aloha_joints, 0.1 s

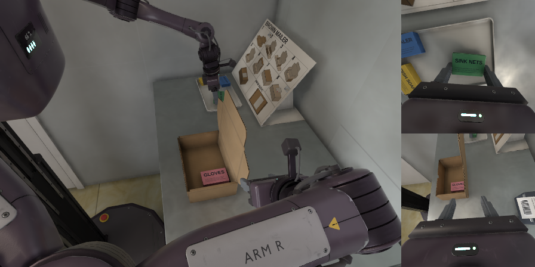R joints 52 44 -53 64 -79 17 11, 532 -190 990, -5 71 -71, 100 1 -6, 60. L joints 48 41 -64 51 -56 -17 72, 572 365 831, 17 -4 -98, -22 -97 0, 72. Torso joints 871. Base. Camera 353 -466 1456, 12 70 -71, 98 -19 -2
[0.846, 0.721, -1.125, 0.885, -0.979, -0.297, 1.255, 0.66, 0.900, 0.760, -0.930, 1.125, -1.386, 0.304, 0.196, 0.54, 0.871, 0.000, 0.000, 0.000]

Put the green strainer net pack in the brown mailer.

[0.873, 0.795, -1.131, 1.037, -1.051, -0.320, 1.367, 0.58, 0.900, 0.762, -0.928, 1.129, -1.387, 0.304, 0.198, 0.54, 0.870, 0.000, 0.000, 0.000]
